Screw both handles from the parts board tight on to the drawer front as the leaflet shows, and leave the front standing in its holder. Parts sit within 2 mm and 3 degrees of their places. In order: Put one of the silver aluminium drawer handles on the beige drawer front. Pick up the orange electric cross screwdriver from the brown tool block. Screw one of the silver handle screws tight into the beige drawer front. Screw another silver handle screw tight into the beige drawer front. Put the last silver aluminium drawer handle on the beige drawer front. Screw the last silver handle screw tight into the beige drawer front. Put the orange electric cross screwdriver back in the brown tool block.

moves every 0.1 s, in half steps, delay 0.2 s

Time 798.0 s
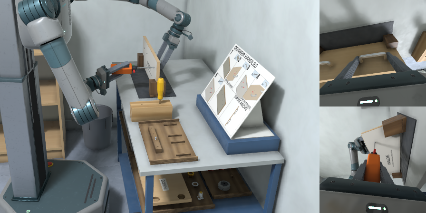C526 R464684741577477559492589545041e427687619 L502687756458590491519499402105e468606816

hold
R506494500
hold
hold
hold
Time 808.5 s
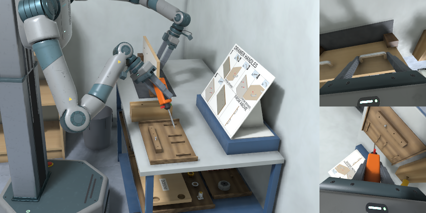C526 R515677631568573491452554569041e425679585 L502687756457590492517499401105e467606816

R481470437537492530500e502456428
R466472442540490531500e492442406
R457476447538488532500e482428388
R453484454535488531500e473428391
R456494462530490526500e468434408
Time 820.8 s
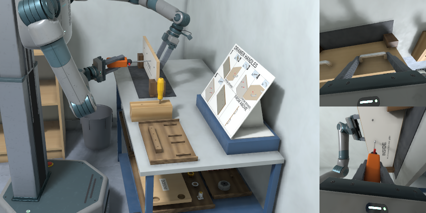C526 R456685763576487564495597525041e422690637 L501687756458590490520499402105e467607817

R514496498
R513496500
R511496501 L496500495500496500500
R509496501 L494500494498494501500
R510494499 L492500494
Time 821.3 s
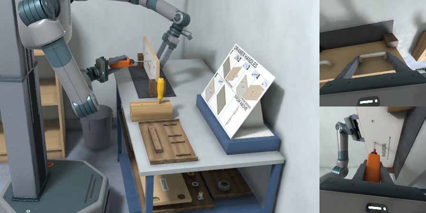C526 R459685763575487565494597525041e425689636 L501687756457590490520499402105e467607817

L491500492499492503500
L489500493
hold
hold
hold
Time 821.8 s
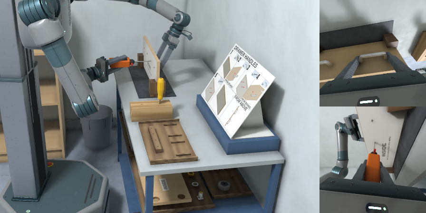C526 R459685763575488566494597525041e425689636 L502687756457590490520499402105e467607817

hold
R511494501
Re515494506
hold
hold
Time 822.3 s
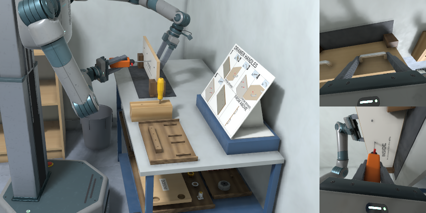C526 R459685763575488565494597525041e425689636 L502687756458590490520499402105e467607817

R511494501
hold
R513494500
hold
hold
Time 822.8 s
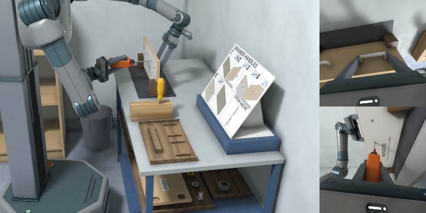C526 R459685764575488565494597525041e425688636 L502687756457590490520499402105e467607816

hold
hold
hold
hold
hold
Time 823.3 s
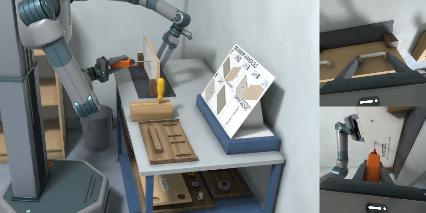C526 R459685764575488565494597525041e426688636 L502687756457590490520499402105e467607816

hold
hold
R513494500
L489500493499492503500
hold
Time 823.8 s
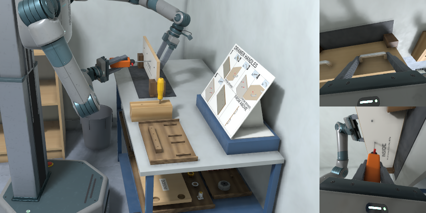C526 R459685764575488565494597525041e426688636 L502687756457590490520499402105e467607816

R513494500
hold
R513494502 L487500492
hold
hold
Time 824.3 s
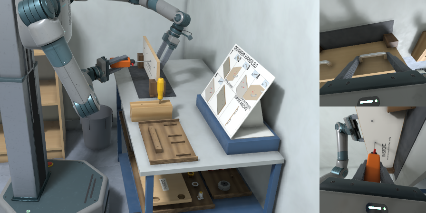C526 R459685764575488565494597525041e426688636 L502687756457590490520499402105e467607816

R515494499
hold
R515494499
R515494501
hold
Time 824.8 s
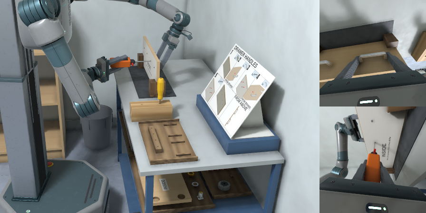C526 R460685764575488566494597525041e426688636 L502687756458590490520499402105e467607817

R515494501
hold
R515494501 L487500492499490504500
hold
R515494501
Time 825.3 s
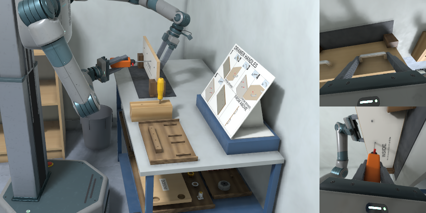C526 R460685764575488565494597525041e426688636 L502687756458590490520499402105e467607817

hold
R515494501
hold
hold
hold
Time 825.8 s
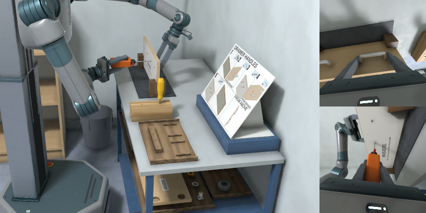C526 R460685764575488565494597525041e426688637 L502687756457590490521499402105e467607817

R515494501
hold
hold
hold
R517494501 L484500490
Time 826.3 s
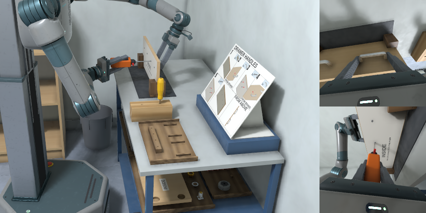C526 R460685764575488565495597524041e426688637 L502687756457590490521499402105e467607817

hold
R520492502 L484502490497490505500
R521492501 L482502489497488505500
R524492503 L479502488
R526492502 L479502488497486505500
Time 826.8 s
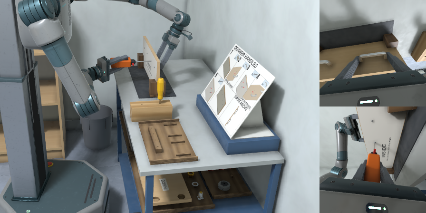C526 R460685764575488565495597523041e426688637 L502687756457590490521499402105e467607816

hold
L477502489498486507500
hold
hold
hold
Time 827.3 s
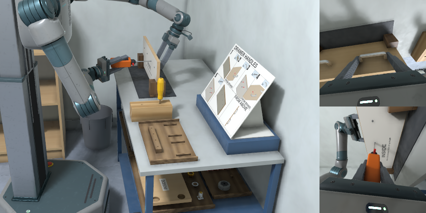C526 R460685764575489566495597523041e426688636 L502687756457590490521499402105e467607817

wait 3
L482502489497488505500
R522492503 L484500490497490505500
R517492501 L489500493499494503500
R511494501 L494498496498498501500
R499494498 L497498497499500498500e502494499
R487496494 L499498498499500498515
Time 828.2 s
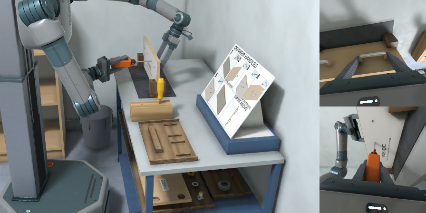C526 R460685764575489566495597523041e426688636 L502687756457590490521499402105e467607816

R474494485501500504500 L499498498499502498500
R465494471497500509500
R470492453494498521500e492506456
R482492439491496530500e503500440 L499494498
R495492426490494541500e519492429 L501492497
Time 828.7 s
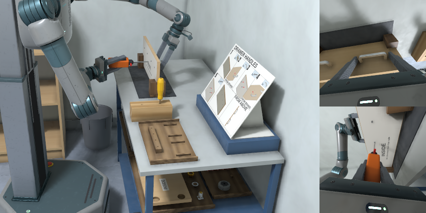C526 R456685760575493566489597523041e423689632 L502687756458590490520498402120e467606816

R504492421489492550500 L504486499
R510492421490490554500 L506476500
R512494427493488555500 L509462503
R515496432497486554500e567456423 L513446508
R519498435499486555500e578444422 L514432517
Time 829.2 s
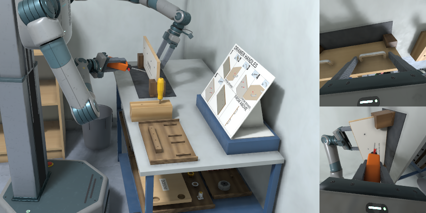C526 R457684744567525570454588514041e430686616 L503684757458590490520498402120e467605817

R525498435500486552500 L514418529
R531496435500488552500 L513406540
R537492433500490551500 L512398549
R542488429497492549500 L509396554e487450519
R548482421494496546500 L509404552e489452516
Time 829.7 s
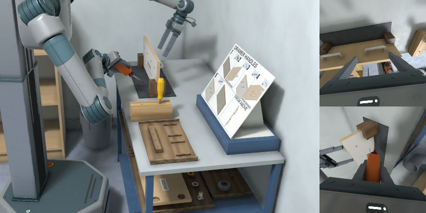C526 R463684730545548575422563507041e446673599 L507667763458590490520498402120e466597820

R553474411491498543500 L506418544
R557464399486502540500 L504440532
R557454391483504537500 L502460518
R551448386480506534500 L499478509
R545444382477506533500e535352421 L497490503
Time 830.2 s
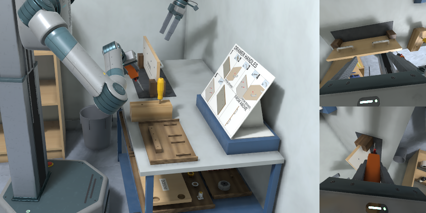C526 R475678709525567570406533502041e461649580 L509651773458590490520498402120e463589823

R538440380475504532500
R534436379475504532500
R528438386474504530500
R522446394478504528500
R516462415482502523500
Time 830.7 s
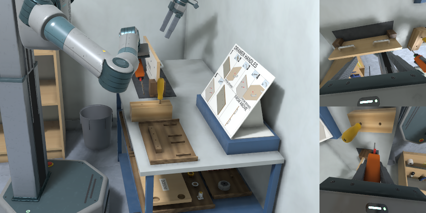C526 R482667687511581557401512501041e465620564 L508650773458590490520498402120e463588823

R513482437487502517500
R508502461
R505516482495500504500
R502516493
R499510498
